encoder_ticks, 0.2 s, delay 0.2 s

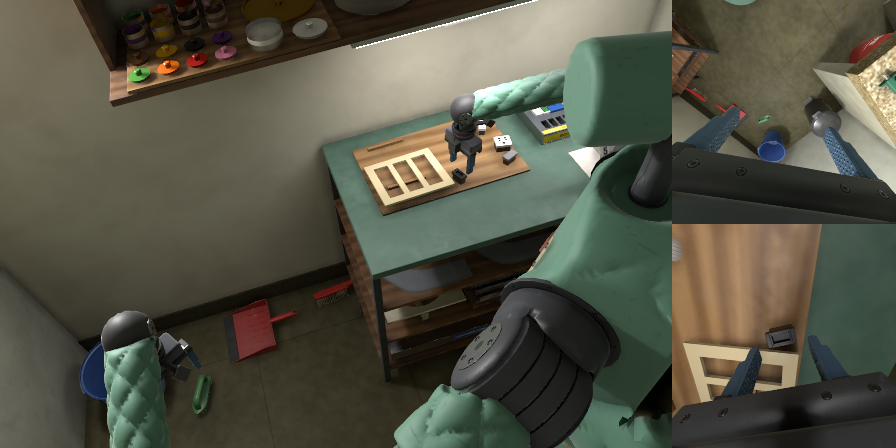R joints 28 73 -53 107 67 -73 -42, 604 -528 906, 0 0 -100, -96 27 0, 62. L joints 28 68 -30 113 72 -97 32, 648 499 1094, 0 0 -100, 0 100 0, 110. Torso joints 886. Base. Camera 16 539 2076, 49 -43 -76, -76 -64 -12
2362,2875,1450,3268,2811,1223,1571,62,2368,2820,1704,3330,2865,945,2416,110,886,0,0,2048

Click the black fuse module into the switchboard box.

2360,2864,1447,3253,2804,1228,1566,62,2368,2820,1704,3330,2865,945,2416,110,886,0,0,2048
